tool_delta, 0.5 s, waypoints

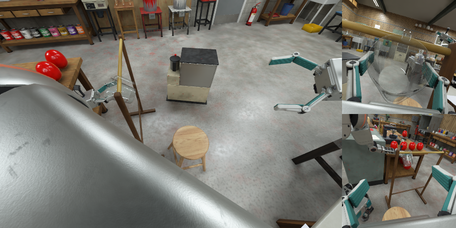R 309 248 308, -95 24 21, 11 -36 92, 144. L -320 485 548, 93 -25 28, 27 -6 -96, 115. Camera 1379, 0 79 61, 100 0 0

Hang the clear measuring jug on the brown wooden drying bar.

R500500500 L488500507501504499526
